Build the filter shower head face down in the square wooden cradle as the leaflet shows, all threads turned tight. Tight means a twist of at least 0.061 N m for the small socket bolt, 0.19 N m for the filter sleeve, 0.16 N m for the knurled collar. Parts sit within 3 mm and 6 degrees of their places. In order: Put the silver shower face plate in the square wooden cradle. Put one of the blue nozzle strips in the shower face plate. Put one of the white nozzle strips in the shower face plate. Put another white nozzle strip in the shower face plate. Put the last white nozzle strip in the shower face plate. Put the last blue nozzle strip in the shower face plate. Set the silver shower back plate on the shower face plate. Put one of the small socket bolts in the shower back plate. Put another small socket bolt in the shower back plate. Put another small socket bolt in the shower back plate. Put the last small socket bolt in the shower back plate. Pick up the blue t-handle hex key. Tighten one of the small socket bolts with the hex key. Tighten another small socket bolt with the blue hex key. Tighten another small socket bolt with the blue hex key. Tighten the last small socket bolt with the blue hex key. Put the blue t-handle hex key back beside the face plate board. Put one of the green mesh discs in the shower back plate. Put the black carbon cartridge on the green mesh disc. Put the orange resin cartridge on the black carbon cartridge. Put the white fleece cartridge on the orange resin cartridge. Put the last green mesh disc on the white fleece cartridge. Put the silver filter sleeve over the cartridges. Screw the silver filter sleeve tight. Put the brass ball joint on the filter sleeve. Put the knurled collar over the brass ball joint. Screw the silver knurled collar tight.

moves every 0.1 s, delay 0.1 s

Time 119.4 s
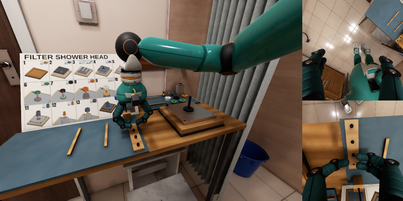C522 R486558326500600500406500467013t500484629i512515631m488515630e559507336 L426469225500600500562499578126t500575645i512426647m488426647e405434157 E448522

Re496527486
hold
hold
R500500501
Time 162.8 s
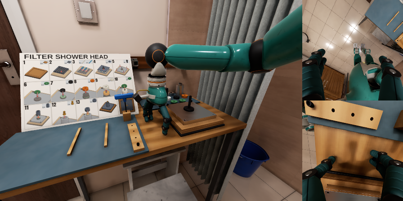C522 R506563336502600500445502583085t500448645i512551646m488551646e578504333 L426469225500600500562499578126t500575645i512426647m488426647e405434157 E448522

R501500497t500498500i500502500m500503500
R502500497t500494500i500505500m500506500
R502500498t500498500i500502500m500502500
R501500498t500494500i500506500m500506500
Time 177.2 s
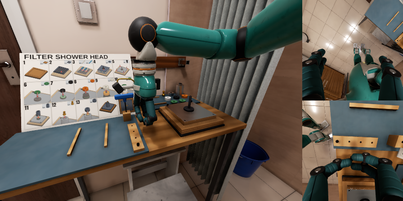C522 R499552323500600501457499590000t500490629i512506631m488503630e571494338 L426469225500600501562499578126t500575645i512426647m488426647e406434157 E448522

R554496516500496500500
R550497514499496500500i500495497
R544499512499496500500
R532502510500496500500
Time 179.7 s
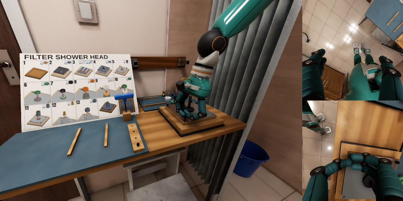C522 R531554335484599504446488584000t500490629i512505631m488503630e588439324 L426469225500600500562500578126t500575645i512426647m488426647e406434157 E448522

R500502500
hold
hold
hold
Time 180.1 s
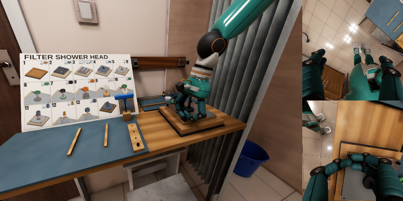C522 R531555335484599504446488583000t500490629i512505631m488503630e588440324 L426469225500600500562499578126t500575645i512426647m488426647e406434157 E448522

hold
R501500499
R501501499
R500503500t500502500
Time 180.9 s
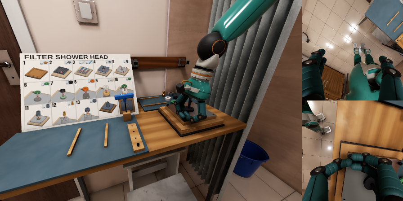C522 R532556334484599504446488584000t500490629i512505631m488503630e588442324 L426469225500600500562500578126t500575645i512426647m488426647e406434157 E448522

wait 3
Rt500501500i500497498
Rt500499500i500499500
Rt500498500i500501500m500502500
Rt500497500i500503500m500503500
Rt500496500i500504500m500505500
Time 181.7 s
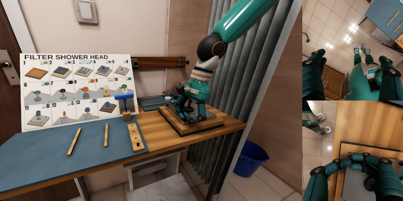C522 R532557334484599504446488584000t500489629i512506631m488503630e589442325 L426469225500600500562499578126t500575645i512426647m488426647e406434157 E448522

Rt500493500i500509499m500510500
Rt500493500
Rt500494501i500505500m500507501
Rt500496501
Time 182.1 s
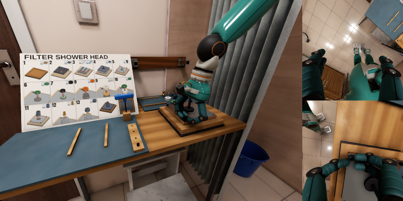C522 R532557334484599504446488584012t500483629i512514630m488512629e589442325 L426469225500600500562500578126t500575645i512426647m488426647e406434157 E448522

hold
Rt500502500
Rt500504500
hold
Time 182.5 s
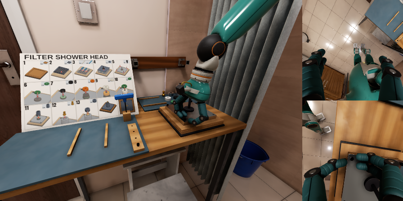C522 R532557334484599504446488584017t500481630i512515631m488515630e589442325 L426469225500600500562500578126t500575645i512426647m488426647e406434157 E448522

Rt500503500
hold
R500499500
R500494500
R499490500500499500500t500502499
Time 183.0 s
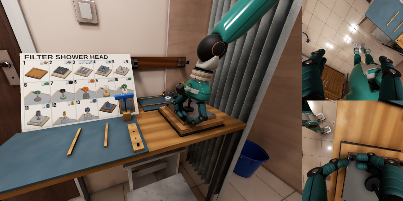C522 R532557334484599504446488584014t500483630i512515631m488515630e589442325 L426469225500600500562500578126t500575645i512426647m488426647e406434157 E448522

R497490499500494500500t500501499
R494493497501489499500t500500499
R491496495501485498500t500499500
R488498493501482498500
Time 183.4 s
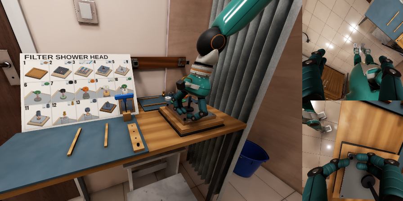C522 R530553334484599504440487579013t500485629i512515631m488515630e587439323 L426469225500600500562499578126t500575645i512426647m488426647e406434157 E448522

R485499492501481498500
R482501489501481498500
R478502487501481498500
R475503486501481498500
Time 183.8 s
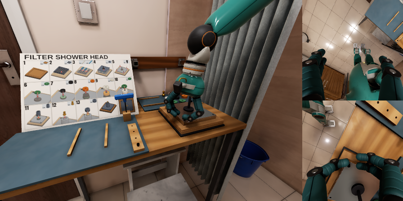C522 R524553330487599501420489559014t500484629i512515631m488515630e590449327 L426469225500600500562499578126t500575645i512426647m488426647e406434157 E448522

R473503485502482498500
R472504484502482498500
R474504485502481497500
R478503488502481497500
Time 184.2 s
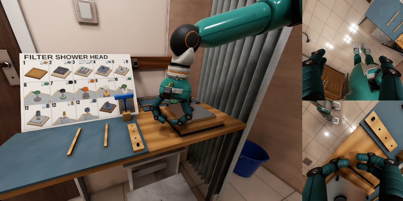C522 R513554323490600499407491535014t500484629i512515631m488515630e590477333 L426469225500600500562500578126t500575645i512426647m488426647e406434157 E448522

R480503489501482498500
R481504488501482498500
R481504488501481498500
R480503489501481498500
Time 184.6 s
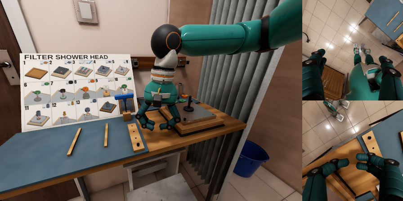C522 R504556318494600499400495508014t500484629i512515631m488515630e579491337 L426469225500600500562500578126t500575645i512426647m488426647e406434157 E448522

R480503489501482498500
R481503488502482498500
R482503489502483498500
R484503491501485498500
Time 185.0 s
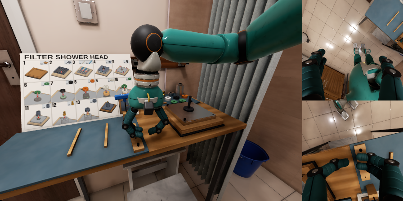C522 R495558313498600499402498480014t500484629i512515631m488515630e566499338 L426469225500600500562500578126t500575645i512426647m488426647e406434157 E448522

R491502495500491499500
hold
hold
hold
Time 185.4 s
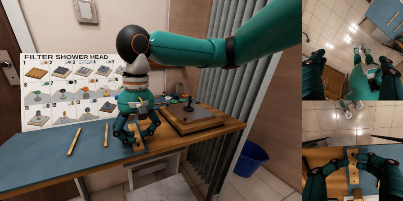C522 R491558311500600500406500466014t500484629i512515631m488515630e560501338 L426469225500600500562500578126t500575645i512426647m488426647e406434157 E448522

hold
Re500508498
Re500519493
R500500500e500527489
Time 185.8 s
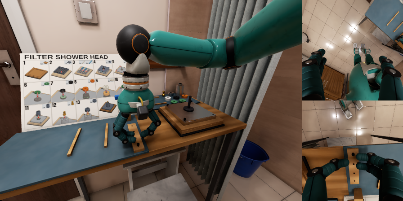C522 R491558311500600500406500467014t500484629i512515631m488515630e560502338 L426469225500600500562499578126t500575645i512426647m488426647e406434157 E448522

Re500528487
Re499529485
Re498523488
R500500500501500500500
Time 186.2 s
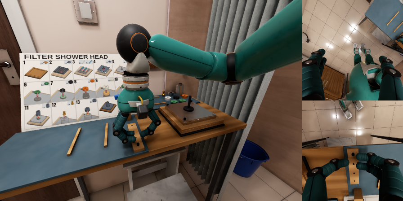C522 R491558311500600499406500467014t500484629i512515631m488515630e560514333 L426469225500600500562499578126t500575645i512426647m488426647e405434157 E448522

hold
hold
hold
hold
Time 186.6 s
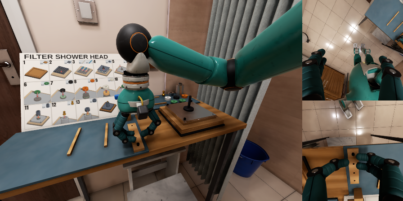C522 R491558311500600500406500467014t500484629i512515631m488515630e560517331 L426469225500600500562499578126t500575645i512426647m488426647e405433157 E448522

R499505500
R499510499e502498500
R499511499e502495502
R499508500e502494503
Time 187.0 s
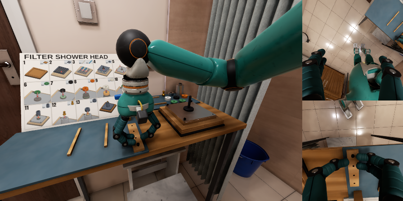C522 R491561310500600500406500467014t500484629i512515631m488515630e560517331 L426469225500600500562500578126t500575645i512426647m488426647e406434157 E448522

R500507500
R500504500
R500504500
R500504500
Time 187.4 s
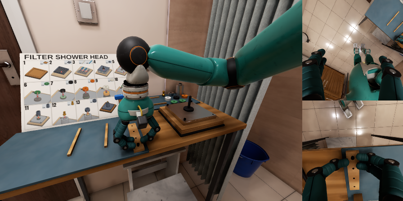C522 R491563310500600500406500467014t500484629i512515631m488515630e561516332 L426469225500600500562500578126t500575645i512426647m488426647e406434157 E448522

hold
hold
Rt500504500i500496500m500496500
Rt500505500i500495500m500495500
Ri500495500
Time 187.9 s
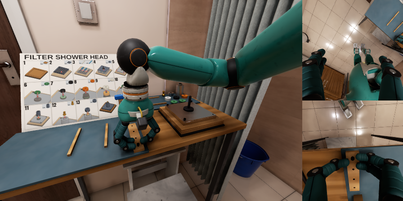C522 R491564311500600500406500467010t500486629i512514631m488513630e561516332 L426469225500600500562499578126t500575645i512426647m488426647e406434157 E448522

Rt500503500i500495500m500495500
Rt500503500i500495500m500495500
Ri500495500m500495500
Rt500499500i500499500m500501500
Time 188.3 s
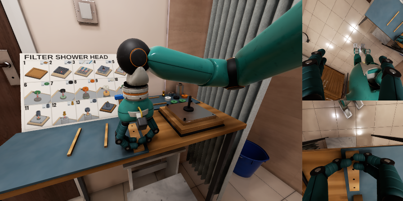C522 R491564311500600500406500467001t500490629i512508631m488507630e561516332 L426469225500600500562499578126t500575645i512426647m488426647e406434157 E448522

Rt500500499i500499499m500500499
Rt500501499i500498499m500500499
Rt500502499
Rt500502499m500498499
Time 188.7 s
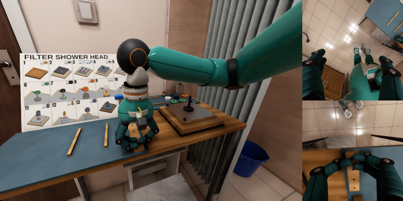C522 R491564311500600500406500467001t500489628i512508630m488507630e561516332 L426469225500600500562499578126t500575645i512426647m488426647e406434157 E448522

hold
Ri500497499m500499500
hold
R500497500t500502500e500496503
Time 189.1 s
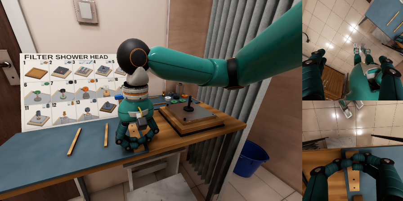C522 R491564311500600500406500467000t500490628i512508630m488506629e561516332 L426469225500600500562499578126t500575645i512426647m488426647e406434157 E448522

R500494500e499491505
R500491500m500499500e499488507
R501491500t500502499i500497499e499488506
R501492500500501500500e500492504
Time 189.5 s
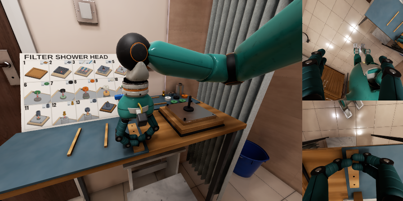C522 R491561310500600500406500467000t500491629i512507630m488505629e561513333 L426469225500600500562500578126t500575645i512426647m488426647e406433157 E448522

R503492502500502500500m500499500
R511493505499506500500
R520494509499512500500
R529494514500518500500
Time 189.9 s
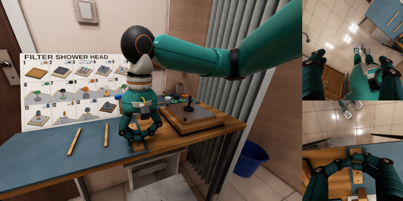C522 R494558312500600500404500473000t500491629i512507630m488504629e563510335 L426469225500600500562499578126t500575645i512426647m488426647e406434157 E448522

R535494517500522500500
R538493518500524500500
R538492518499524499500
R538492518499524499500e543472488
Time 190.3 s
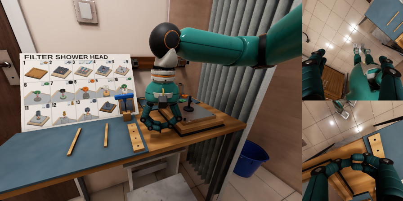C522 R509555319500600500400500506000t500491629i512507630m488504629e580501333 L426469225500600500562499578126t500575645i512426647m488426647e406434157 E448522

R539493519500524499500e542470485
R539493519500523500500e541470481
R539493519500524500500e537474478
R539492519500524499500e535488475
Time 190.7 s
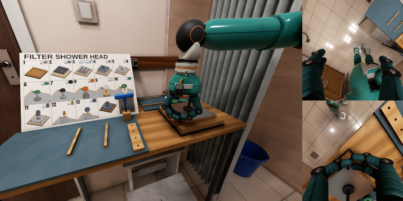C522 R526551327500600500408500540000t500491629i512507630m488504629e598487327 L426469225500600500562499578126t500575645i512426647m488426647e405434157 E448522

R539493519500524499500
R540493520500523499500
R542492520500523499500e528503469
R543493521500523500500e525503470
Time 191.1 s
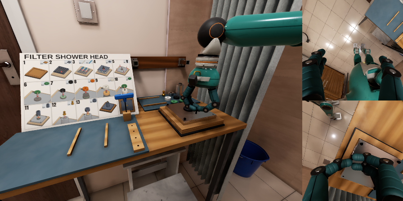C522 R543548335500600500428500569000t500491629i512507630m488504629e613486315 L426469225500600500562499578126t500575645i512426647m488426647e405434157 E448522

R542496520500523500500
R537500518500523499500
R528504514500522499500
R518509509500515499500
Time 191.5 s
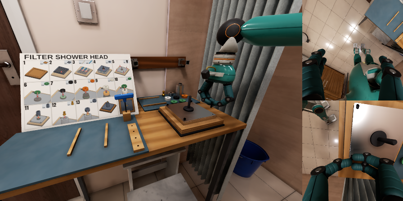C522 R559547343499600499455500589000t500491629i512507630m488504629e622489303 L426469225500600500562499578126t500575645i512426647m488426647e405434157 E448522

R510511505501507499500
R504510502
R500507500500501500500
R499504500
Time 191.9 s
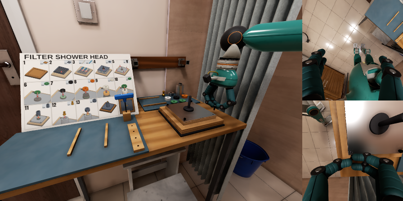C522 R563551345500600500465500594000t500491629i512507630m488504629e623491300 L426469225500600500562499578126t500575645i512426647m488426647e406434157 E448522

hold
hold
hold
R500503499502500500500
R500505498503500501500
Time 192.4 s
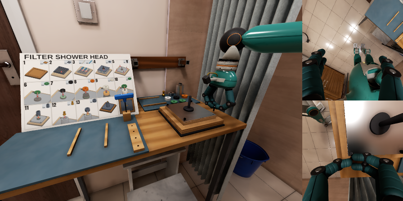C522 R563552345500600500465500594000t500491629i512507630m488504629e623491301 L426469225500600500562500578126t500575645i512426647m488426647e406434157 E448522

R500506498
R500505499
R500503500
hold
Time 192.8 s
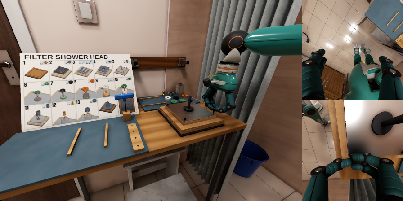C522 R563554345499600502465497594000t500491629i512507630m488504629e624492299 L426469225500600500562499578126t500575645i512426647m488426647e405434157 E448522

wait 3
R500501500
hold
R500502500
R499503500
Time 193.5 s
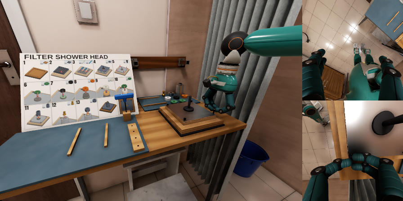C522 R563554345499600502465498594000t500491629i512507630m488504629e624493299 L426469225500600500562500578126t500575645i512426647m488426647e406434157 E448522

hold
R500502500
R500503500
R500503500
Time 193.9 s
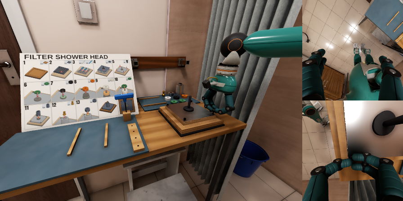C522 R563555345499600502465497594000t500491629i512507630m488504629e624493299 L426469225500600500562500578126t500575645i512426647m488426647e406434157 E448522

R500502500
R500502500
R500502500
hold
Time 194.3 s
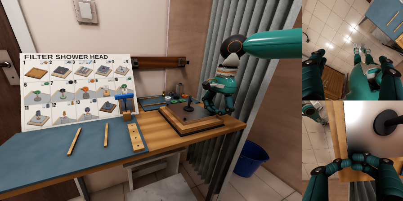C522 R563556345499600502465497594000t500491629i512507630m488504629e624493299 L426469225500600500562499578126t500575645i512426647m488426647e406434157 E448522

R500501500
hold
hold
Rt500501500i500499500
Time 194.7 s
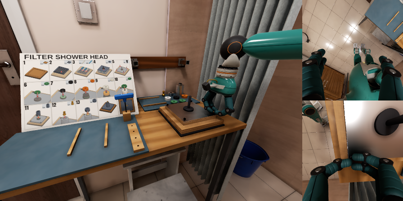C522 R563557345499600502465497594000t500490629i512507631m488504629e624494299 L426469225500600500562499578126t500575645i512426647m488426647e406434157 E448522

hold
Rt500499500i500501500m500501500
Rt500498500i500502500m500503500
Rt500496500i500504500m500504500
Rt500495500i500505500m500505500
Rt500494500i500506500m500508501
Rt500497500
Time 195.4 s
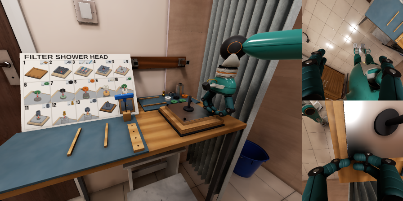C522 R563557345499600502465497594007t500486629i512511631m488509629e624494299 L426469225500600500562500578126t500575645i512426647m488426647e406434157 E448522

Rm500505501
hold
hold
hold
R500495500
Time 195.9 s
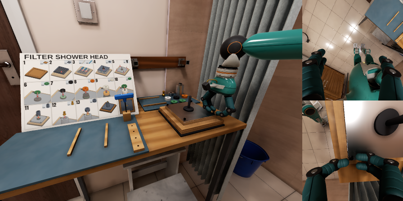C522 R563557345499600502465497594014t500484629i512515631m488515630e624494299 L426469225500600500562500578126t500575645i512426647m488426647e406434157 E448522

R499490500
R496487500
R493485500
R491484500
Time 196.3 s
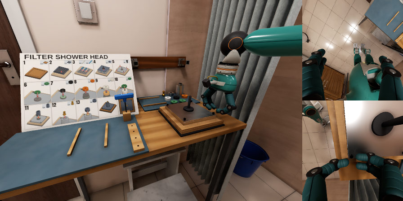C522 R562553345499600503465497594014t500484629i512515631m488515630e624492300 L426469225500600500562500578126t500575645i512426647m488426647e406434157 E448522

R491485500
R494491500
hold
hold
